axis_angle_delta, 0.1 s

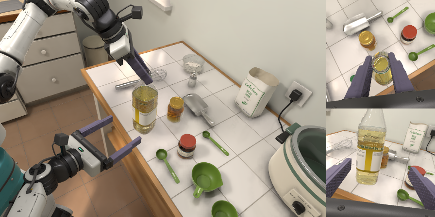R 407 275 165, 46 87 -20, 89 -47 1, 116. L 448 415 284, 48 20 -86, 37 -93 -1, 32. Camera 577 -125 721, -8 69 -72, 98 20 7

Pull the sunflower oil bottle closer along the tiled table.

right position: 0.0 -0.1 0.0
left position: 1.0 -3.5 -1.0; rotation: -0.24 -0.25 0.94 1.8; gripper: 0.0
